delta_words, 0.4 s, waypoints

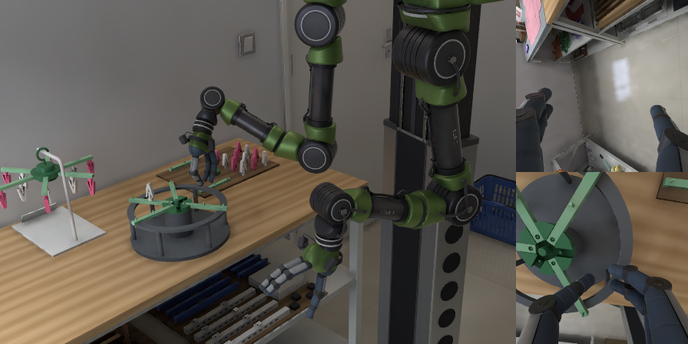R -202 798 1745, 0 100 -1, 54 1 84, 19, tips 0 -18 146, 12 17 147, -12 18 147. L 29 831 1161, -63 71 -31, 63 71 31, 126, tips 0 75 145, 12 -74 147, -12 -74 147. Base. Camera 955, -2 41 91, 100 5 0

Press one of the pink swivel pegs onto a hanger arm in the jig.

R right 25 down 9 away 157 cw 31 tipright 2 close 1t500500500i500500500m500501500 L right 0 B500500500
